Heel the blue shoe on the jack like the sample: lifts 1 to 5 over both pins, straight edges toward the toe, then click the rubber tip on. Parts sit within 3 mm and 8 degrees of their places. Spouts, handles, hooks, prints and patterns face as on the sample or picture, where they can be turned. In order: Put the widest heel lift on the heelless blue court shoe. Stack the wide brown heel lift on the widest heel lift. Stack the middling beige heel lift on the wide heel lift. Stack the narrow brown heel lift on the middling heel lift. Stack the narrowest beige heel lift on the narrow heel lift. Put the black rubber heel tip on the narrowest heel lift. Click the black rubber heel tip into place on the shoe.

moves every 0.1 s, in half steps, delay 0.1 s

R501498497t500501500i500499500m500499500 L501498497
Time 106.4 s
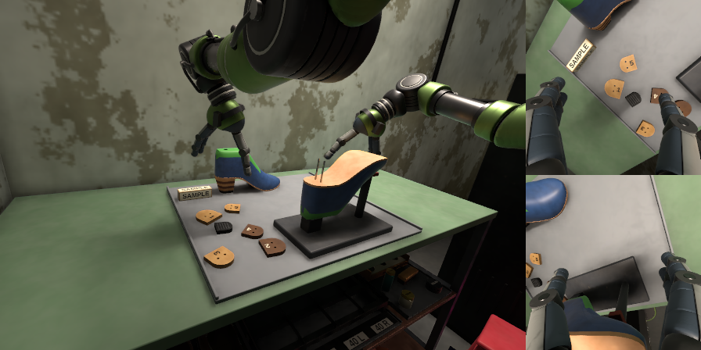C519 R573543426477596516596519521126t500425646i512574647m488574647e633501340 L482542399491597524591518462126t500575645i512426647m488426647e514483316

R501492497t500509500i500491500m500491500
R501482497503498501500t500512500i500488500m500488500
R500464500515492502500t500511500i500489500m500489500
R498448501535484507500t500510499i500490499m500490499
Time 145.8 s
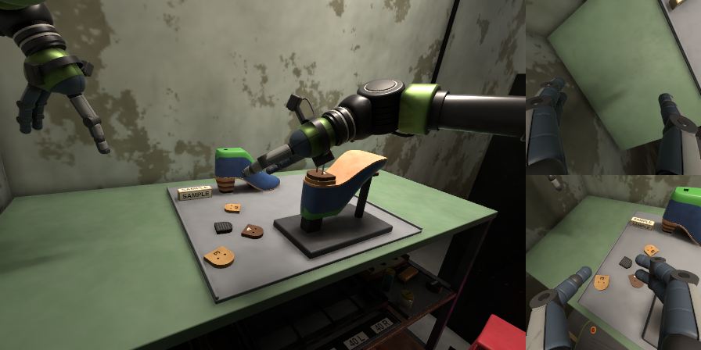C519 R505535362427559535544502590062t500460645i512539647m488539646e616489300 L412527366485597520598518487126t500575645i512426647m488426647e464467296

R456560473563438476500
R459562473562440472500
R463564478556440464500
R466560478547442453500
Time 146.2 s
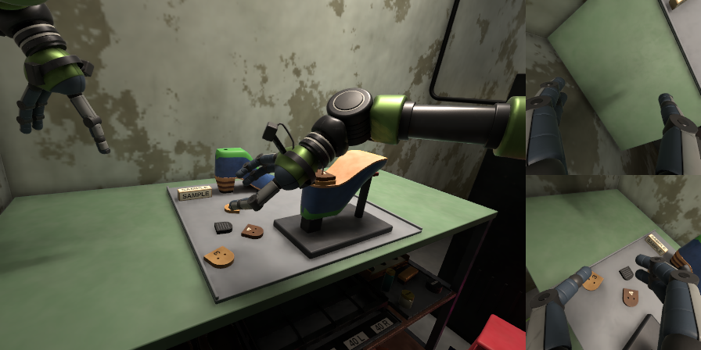C519 R497546357424558530508463592062t500460645i512539647m488539646e612491308 L412527366485597520598518487126t500575645i512426647m488426647e464467296

R472552484530448440500
R475542489515456428500
R481536495500466418500
R482532497491472415500
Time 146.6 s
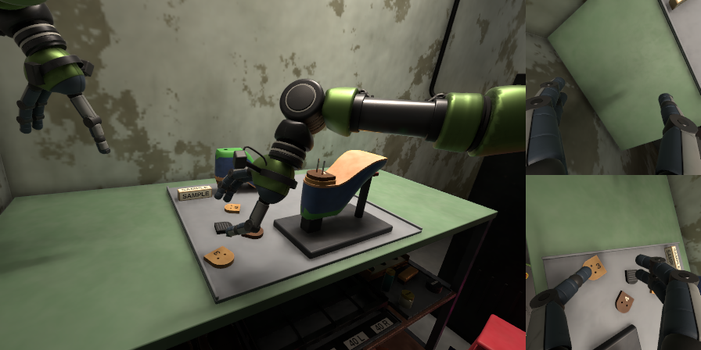C519 R492556354440578519464453581062t500460645i512539647m488539646e599493318 L413527366485597520598518487126t500575645i512426647m488426647e464467296

R485532498484476414500
R486534497480480419500
R489536497482484434500
R493538497486490453500
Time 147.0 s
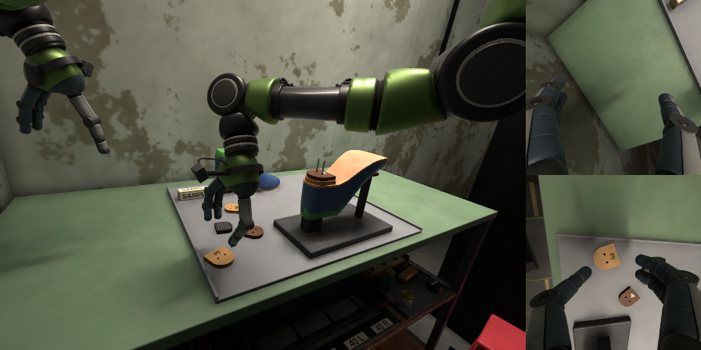C519 R490562354478597507439481577062t500460645i512539647m488539646e570489330 L412527366485597520598518487126t500575645i512426647m488426647e465467296

R501532497493494472500
R505522497
R506512499
hold
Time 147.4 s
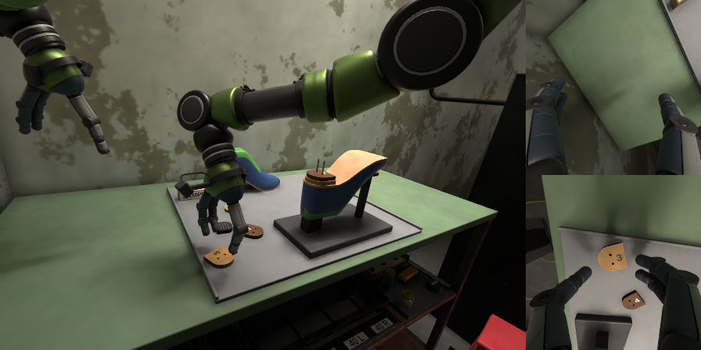C519 R490569354500600500433500574062t500460645i512539647m488539646e554482336 L412528366485597520598518487126t500575645i512426647m488426647e465468295

hold
hold
R502508499
R503518498
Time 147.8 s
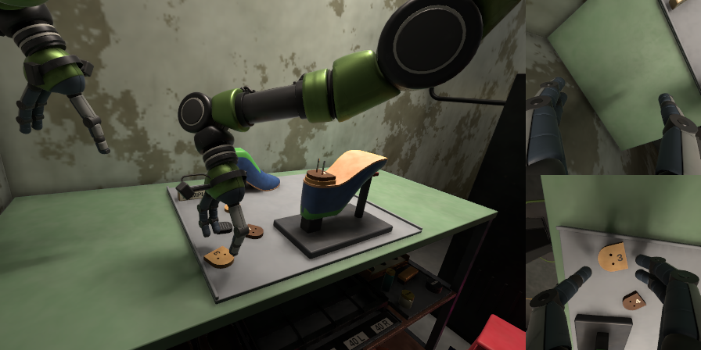C519 R490569354500600500433500574062t500460645i512539647m488539646e553482336 L412527366485597520598518487126t500575645i512426647m488426647e465468295

R505528497
R505534497
R504532500
R504528500
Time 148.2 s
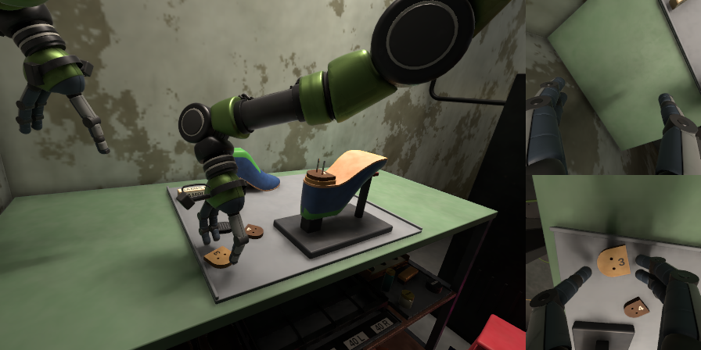C519 R490573353500600500433500574062t500460645i512539647m488539646e551481337 L412527366485597520598518487126t500575645i512426647m488426647e465468295

R503522501
R502516499
R502508499
R503506498
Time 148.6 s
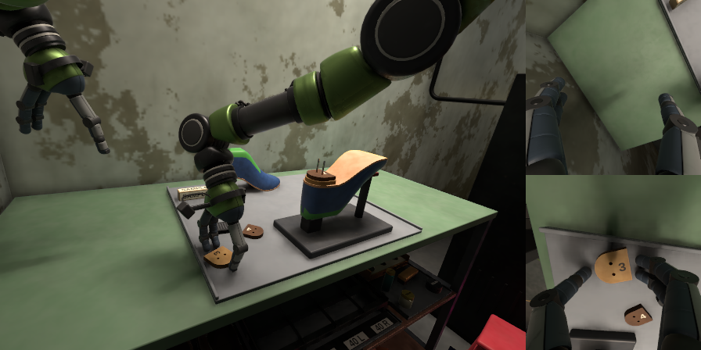C519 R490578354500600500433500574061t500460645i512538646m488538646e548479338 L412527366485597520598518487126t500575645i512426647m488426647e465468295

hold
Rt500504500i500496500m500496500
Rt500507501i500494501m500494501
Rt500504500i500497500m500497500
Rt500508500i500495500m500495500
Rt500510498i500493499m500493499
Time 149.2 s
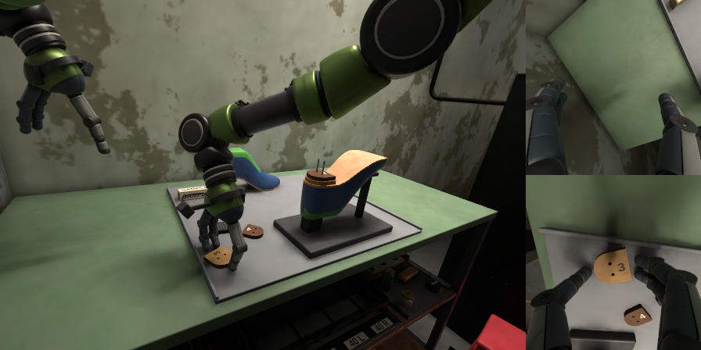C519 R490578354500600500433499574060t500461646i512537647m488537647e548478339 L412527366485597520598518487126t500575645i512426647m488426647e465467296

hold
Rt500509498i500492499m500493499
Rt500507499i500492499m500492499
Ri500492500
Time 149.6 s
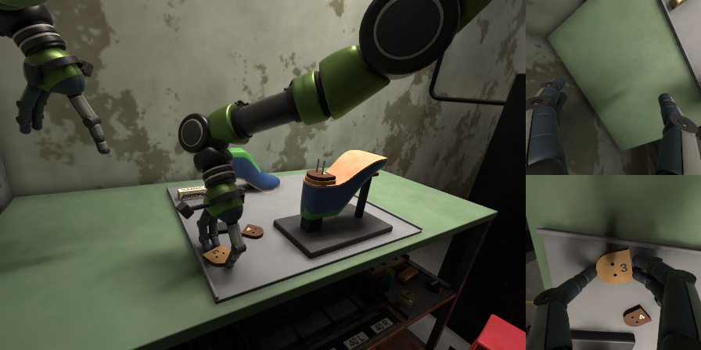C519 R489578354499600501433499575049t500468644i512534646m488534646e548478339 L412527366485597520598518487126t500575645i512426647m488426647e465467295

Rt500506500m500491500
Rt500506500
R507500496m500491499
R508494498t500507499m500490499
R517478501500500500500
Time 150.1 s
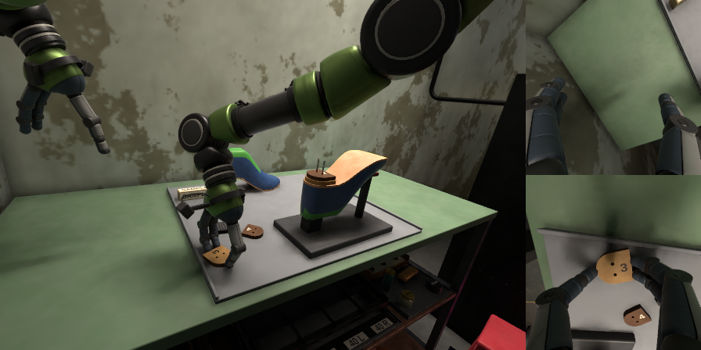C519 R490578354499600501433499574046t500469645i512531646m488534646e548478339 L412527366485597520598518487126t500575645i512426647m488426647e465468295

R528452509500504504500
R541436515504514514500
R551430516506528526500
R556436516508542537500
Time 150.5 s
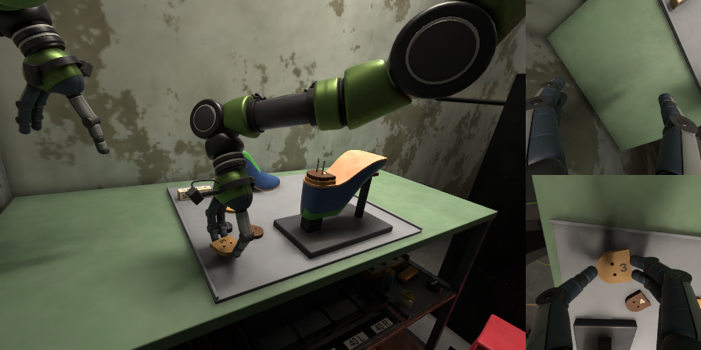C519 R494571355495600502437495577046t500469645i512531647m488533647e558484336 L412528366485597520598518487126t500575645i512426647m488426647e465468295

R553442515509552546500
R548446513506560550500
R545448513501566553500
R545448513496568551500
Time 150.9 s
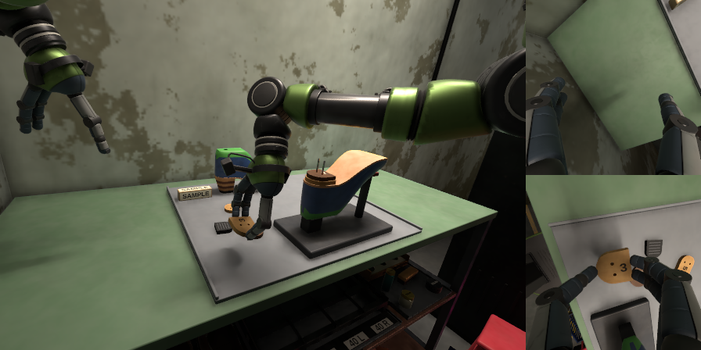C519 R502561358471595512467479592046t500469645i512531647m488533647e584492326 L413527366485597520598518487126t500575645i512426647m488426647e465467295

R545448513489570548500
R544446516482572541500
R544444516475574532500
R544444518469574518500
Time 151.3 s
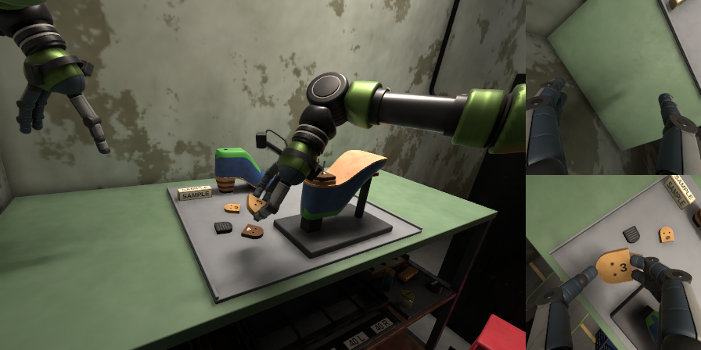C519 R509552361454586522514483598046t500469645i512531647m488533647e603493314 L412527366485597520598518487126t500575645i512426647m488426647e464467296

R541444518465572507500
R538446517462570495500
R535450516460566484500
R534454514462562476500
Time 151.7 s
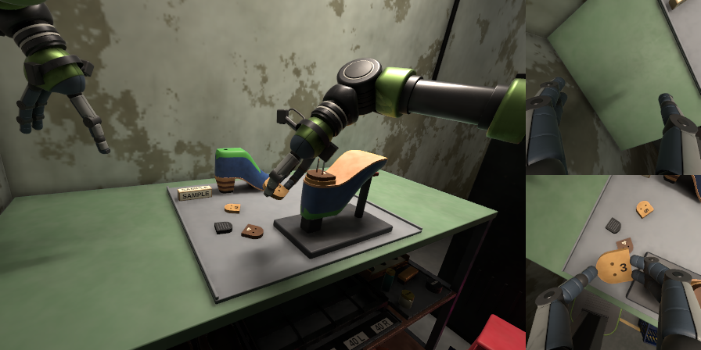C519 R516542364461589522554503584046t500469645i512531647m488533647e609491306 L412527366485597520598518487126t500575645i512426647m488426647e464467296

R532456514464560470500
R533454516463560466500
R539450519466558462500
R546448522472550465500
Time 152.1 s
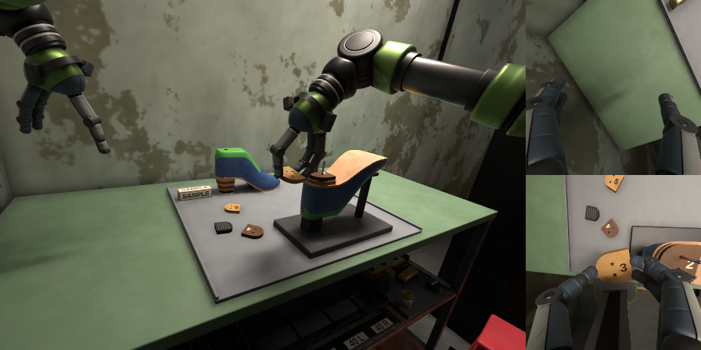C519 R522535367484598511581507558046t500469645i512531647m488533647e606492308 L412527366485597520598518487126t500575645i512426647m488426647e464467296

R551448523479536473500
R548458518487522482500
R536472513
R522486506498504497500
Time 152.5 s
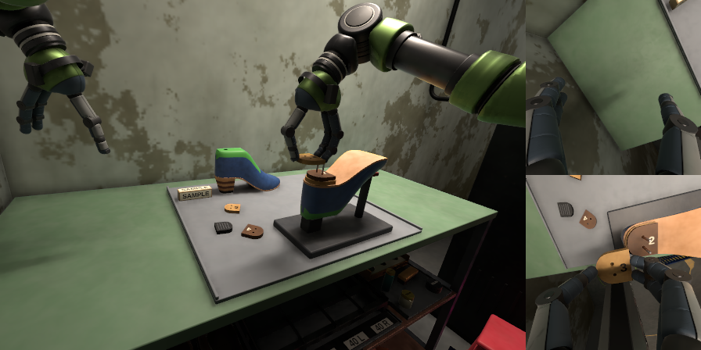C519 R529527370499600501592500540046t500469645i512531647m488533647e601493313 L412527366485597520598518487126t500575645i512426647m488426647e464467296

hold
hold
R502500499
hold
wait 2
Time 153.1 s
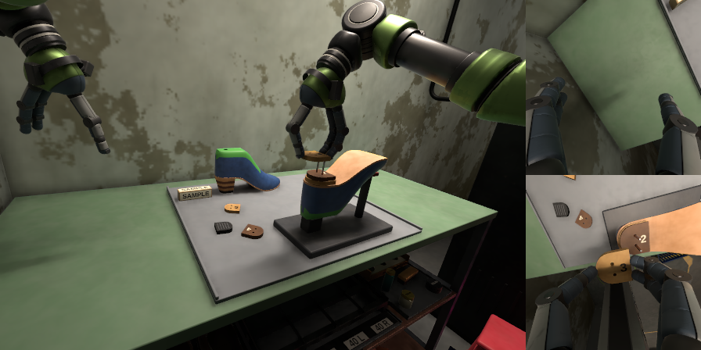C519 R532526371501600500592499538046t500469645i512531647m488533647e601493313 L412527366485597520598518487126t500575645i512426647m488426647e464467296

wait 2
R508500505
R514500515
R524500528
R530500538
R531502540
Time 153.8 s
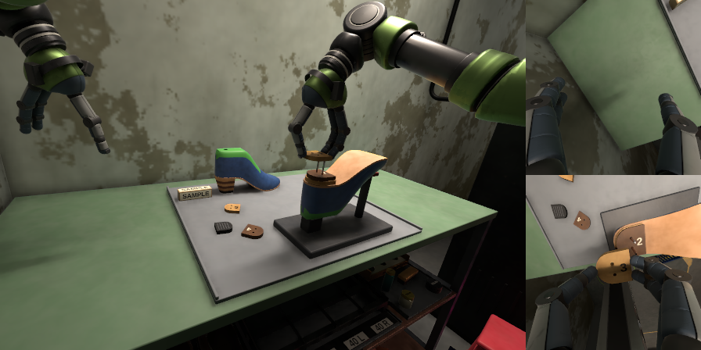C519 R533526373501600500592499538046t500469645i512531647m488533647e600493313 L412527366485597520598518487126t500575645i512426647m488426647e464467296

R529504536
R523506526
R515506517
R510506508
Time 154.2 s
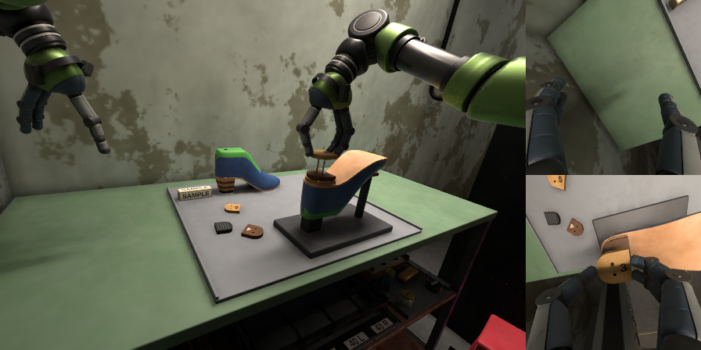C519 R539527380500600500592500538046t500469645i512531647m488533647e598493315 L412527367485597520598518487126t500575645i512426647m488426647e464467296

R504506502
R502508499
R502508499
R502506499
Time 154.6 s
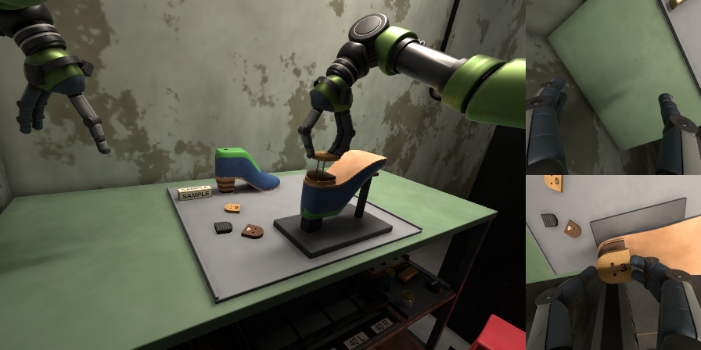C519 R540528381501600500592499538046t500469645i512531647m488533647e598493315 L412527366485597520598518487126t500575645i512426647m488426647e464467296

R502506499
hold
R501504497
hold
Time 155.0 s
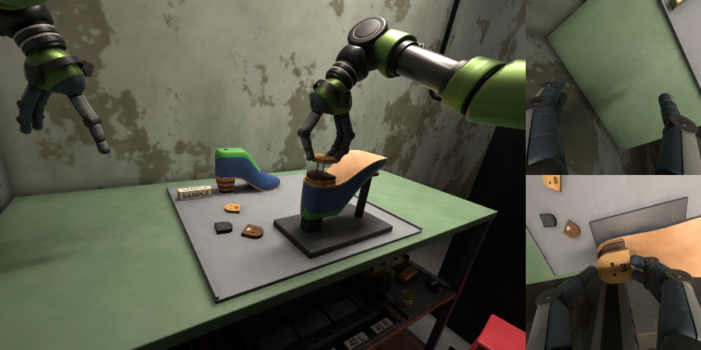C519 R540529381501600500592499538046t500469645i512531647m488533647e598493315 L412527366485597520598518487126t500575645i512426647m488426647e464467296

hold
R502500499
hold
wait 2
R503508498
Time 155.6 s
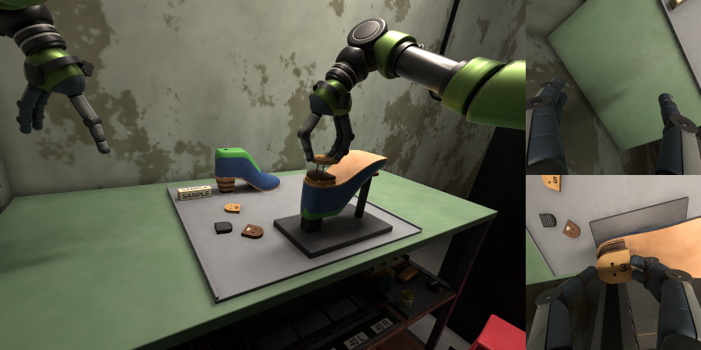C519 R539530381501600500592499538046t500469645i512531647m488533647e598493315 L412527366485597520598518487126t500575645i512426647m488426647e464467296

R503518498
R503526498
R501530497
R502526499
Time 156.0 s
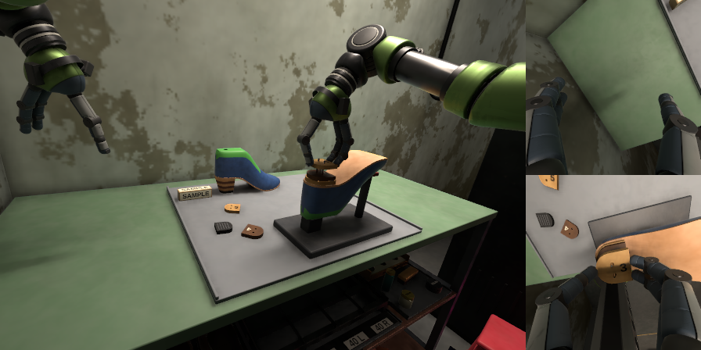C519 R540533381501600500592499538046t500469645i512531647m488533647e598493314 L412527366485597520598518487126t500575645i512426647m488426647e464467296

R502522499
hold
Rt500506499i500496499m500493499
Rt500502500i500499500m500498500
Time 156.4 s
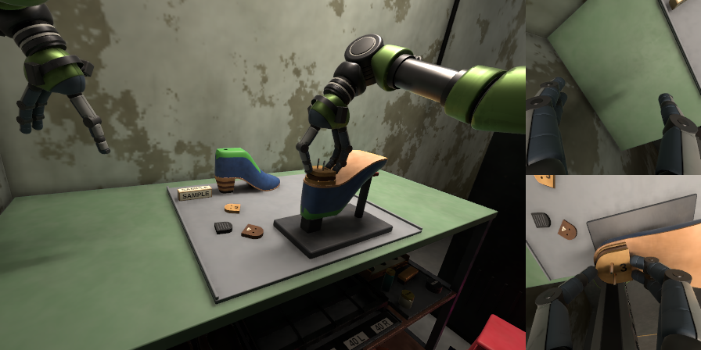C519 R540536381501600500592499538046t500469645i512531647m488533647e599493314 L412527366485597520598518487126t500575645i512426647m488426647e464467296

Rt500499500i500501500m500501500
Rt500498500i500502500m500502500
Rt500497500i500504500m500503500
Rt500497500i500504500m500504500
Rm500502500
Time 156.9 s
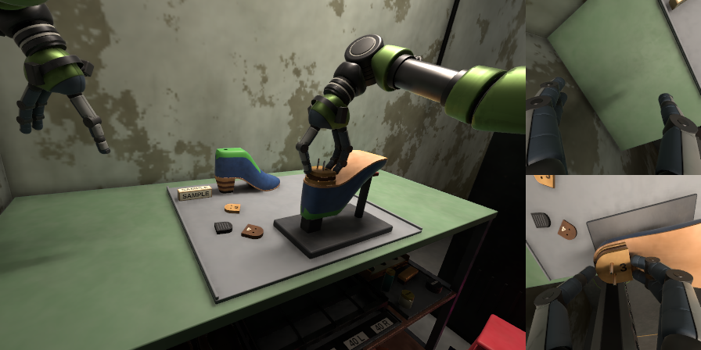C519 R540537381501600500592499538050t500466645i512532647m488535647e599493314 L412527366485597520598518487126t500575645i512426647m488426647e464467296

Rt500497500i500503500
hold
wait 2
R501490497
R496474498
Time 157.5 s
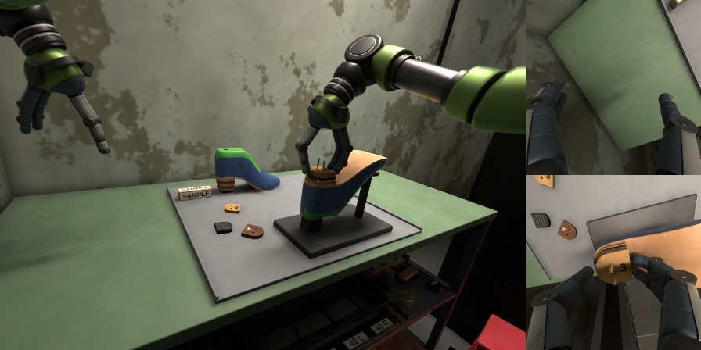C519 R540536381501600500592499538057t500463645i512536647m488537647e599493314 L412527366485597520598518487126t500575645i512426647m488426647e464467296

R477446497504496502500
R456426496510492508500
R430430493523484523500
R417452489534474538500
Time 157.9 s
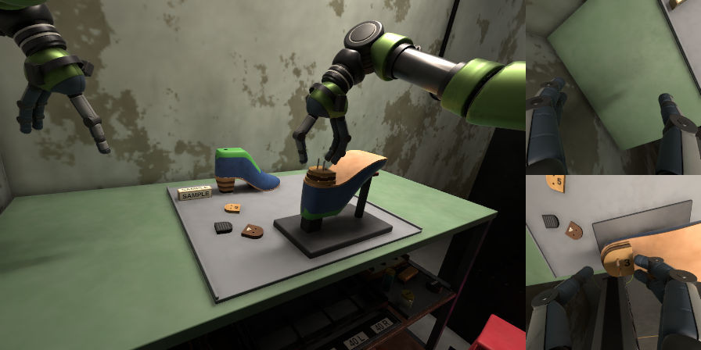C519 R536529381499600502592500540057t500463645i512536647m488537647e598493316 L413527366485597520598518487126t500575645i512426647m488426647e464467296

R414484488544466546500
R417512489548460548500
R423546492545456541500
R429572494540452528500
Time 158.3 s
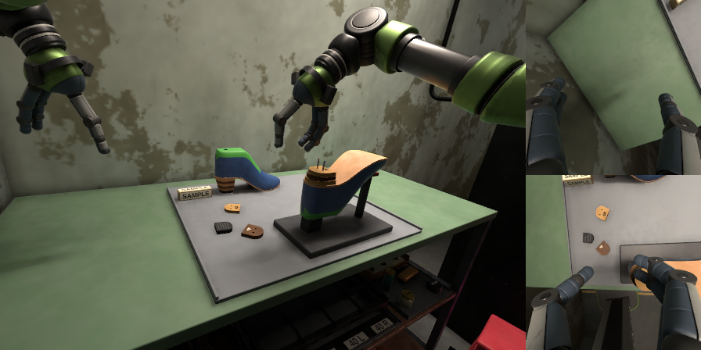C519 R521524380474594523582509557057t500463645i512536647m488537647e602493311 L412527366485597520598518487126t500575645i512426647m488426647e464467295

R438594497524448502500
R446606500509446476500
R458606500492450456500
R468600501480454442500
